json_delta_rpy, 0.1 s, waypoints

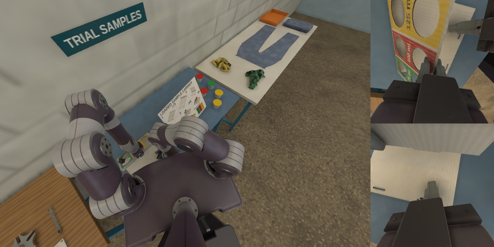R 294 103 21, 43 52 -74, 77 -63 0, 0. L 296 200 109, 0 0 -100, -86 -51 0, 17. Base. Camera 2 -18 919, 46 -14 -88, -30 -95 0

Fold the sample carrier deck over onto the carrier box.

{"right": {"position": {"x": 0.3, "y": -0.2, "z": -9.3}, "rotation": {"roll": -0.7, "pitch": 0.8, "yaw": -0.8}}, "left": {"position": {"x": -3.1, "y": -2.5, "z": 3.3}, "rotation": {"roll": 0.0, "pitch": 0.2, "yaw": -0.6}, "grip": 0.00}, "base": {"forward": -0.2, "left": -0.2, "turn_left": 0.0}}
